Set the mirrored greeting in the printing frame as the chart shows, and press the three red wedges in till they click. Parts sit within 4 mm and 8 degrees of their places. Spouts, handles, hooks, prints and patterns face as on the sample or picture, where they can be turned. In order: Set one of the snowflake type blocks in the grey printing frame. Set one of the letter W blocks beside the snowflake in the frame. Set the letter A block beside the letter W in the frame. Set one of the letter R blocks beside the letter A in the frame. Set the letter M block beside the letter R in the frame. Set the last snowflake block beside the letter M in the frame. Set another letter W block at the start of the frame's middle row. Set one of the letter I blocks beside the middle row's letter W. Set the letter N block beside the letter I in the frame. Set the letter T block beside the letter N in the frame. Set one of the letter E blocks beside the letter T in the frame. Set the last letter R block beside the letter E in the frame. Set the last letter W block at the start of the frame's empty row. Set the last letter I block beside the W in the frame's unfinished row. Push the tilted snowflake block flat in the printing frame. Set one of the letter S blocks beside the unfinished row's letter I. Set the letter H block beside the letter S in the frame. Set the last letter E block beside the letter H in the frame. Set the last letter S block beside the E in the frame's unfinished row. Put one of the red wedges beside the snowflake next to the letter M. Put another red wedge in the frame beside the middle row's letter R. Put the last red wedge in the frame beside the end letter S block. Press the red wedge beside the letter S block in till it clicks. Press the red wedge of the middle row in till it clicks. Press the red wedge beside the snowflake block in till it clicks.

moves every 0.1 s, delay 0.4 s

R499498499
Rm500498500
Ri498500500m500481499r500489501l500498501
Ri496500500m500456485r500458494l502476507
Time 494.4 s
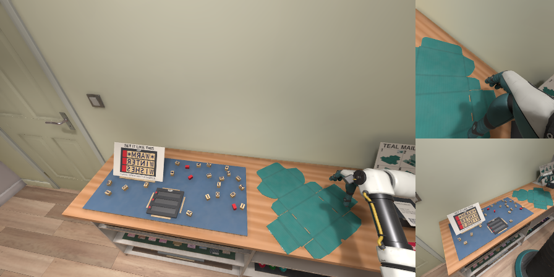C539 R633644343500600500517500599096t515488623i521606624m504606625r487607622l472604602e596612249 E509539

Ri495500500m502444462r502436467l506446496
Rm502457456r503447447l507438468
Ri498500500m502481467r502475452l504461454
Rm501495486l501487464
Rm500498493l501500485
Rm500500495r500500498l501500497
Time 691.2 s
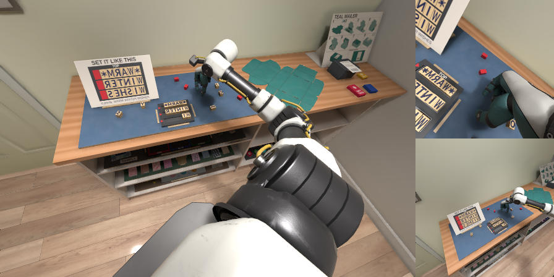C556 R500621397488598483469512594020t515523624i515571625m506544574r490540566l479539560e566590323 E453552

R513499487503541504500
R515500483505541504500
R519503480506541504500
R521505478507539503500
R522507477508534502500
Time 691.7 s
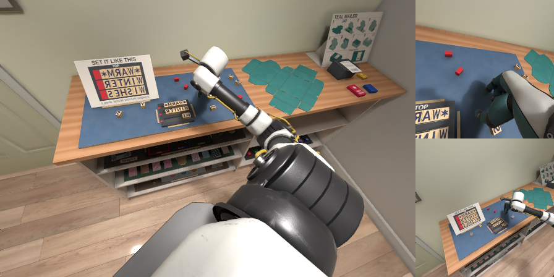C556 R503621395474597499538511592020t515523624i515571625m506544574r490540566l479539560e560601318 E453552

R520507478509527500500
R517507482509519499500
R512505487507513499500
R507502492504506500500
R502500497502502500500
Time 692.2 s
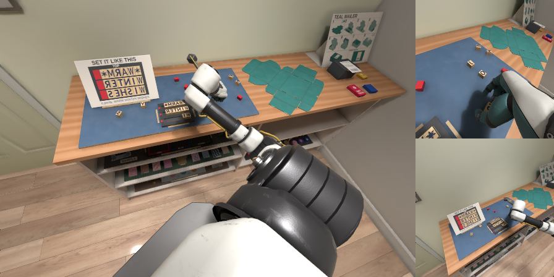C556 R512623387476594525581505558020t515523624i515571625m506544574r490540566l479539560e557609311 E453552

R500499499
hold
hold
R499505499500501500500
R499512500499502499500
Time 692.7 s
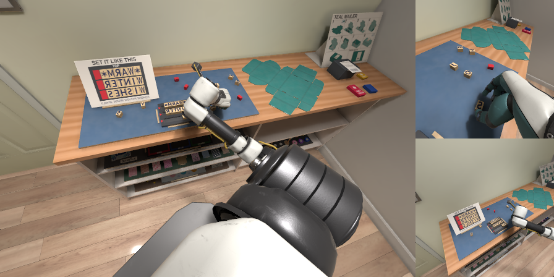C556 R517625383481591537589500545020t515523624i515571625m506544574r490540566l479539560e557614304 E453552

R499514500
R499510500500501500500
R500505499
hold
hold
hold
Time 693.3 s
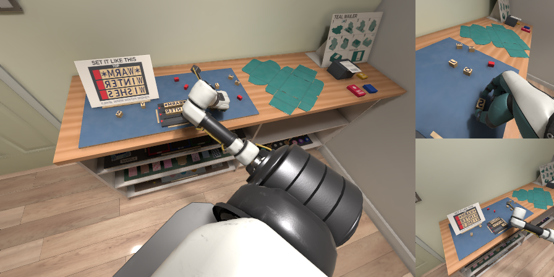C556 R517629384483592536590500543020t515523624i515571625m506544574r490540566l479539560e554616302 E453552

Rt500505500i500495500
R500499499
Ri500495500
Rt500504500i500495500
Rt500503500i500495500
R499498499t500504500i500495500
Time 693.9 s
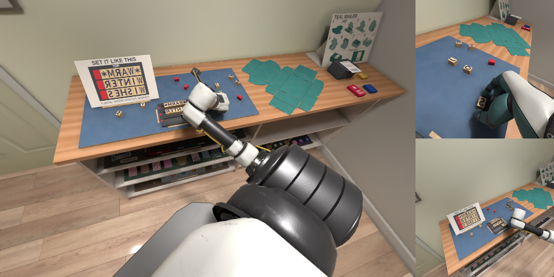C556 R517631384483591537590500543019t515523624i515570625m506544574r490540566l479539560e554616301 E453552

R499496499t500502499i500496499
R499493499t501509498i502490497m500500498r500500498l500500498
R500487499t502515495i503485494m500500497r500500497
R499482498500498500500t502517495i503484494l501500497
R492478495500490500500t502518495m500500497r500500497
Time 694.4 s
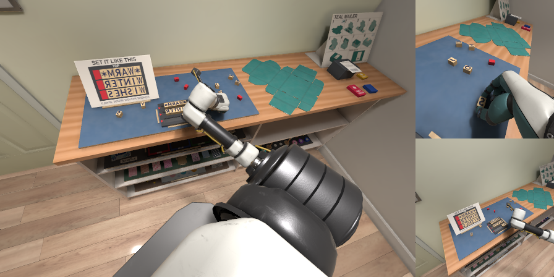C556 R517631384483591537590500543010t515528625i515564626m506544574r490540566l479539560e554616301 E453552

R484478492500481500500i502484495m500500497r500500497l501501497
R475485488500471500500m500500497
R470492486500465500500m500500497r500500497l500500498
R468497484500462500500m500500497r500500497l500500498
R467498485500462500500
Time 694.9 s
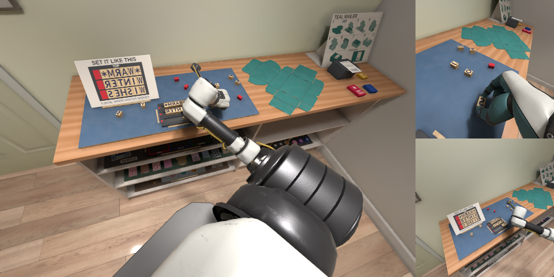C556 R515624383480591535587500550009t515529624i516562625m506544571r490540562l479539557e557613304 E453552

R466499485500461500500m500500497r500501498l500501498
R466500486500461501500
R466501486500462501500
R467503487500464501500m500501498r499501499l500501499
R471503489500469500500
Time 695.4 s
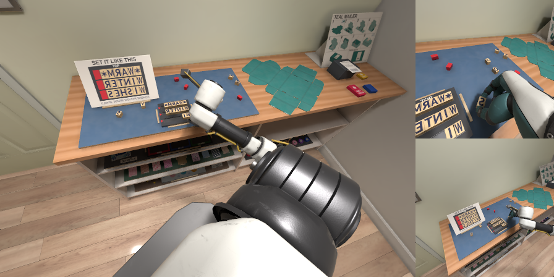C556 R499621376464592518543500590008t515530624i516562625m507544566r491540558l479540553e572605305 E453552

R477503491500476500500
R483502494500483501500r500501499l500500499
R488501496500488501500
R494499498
hold
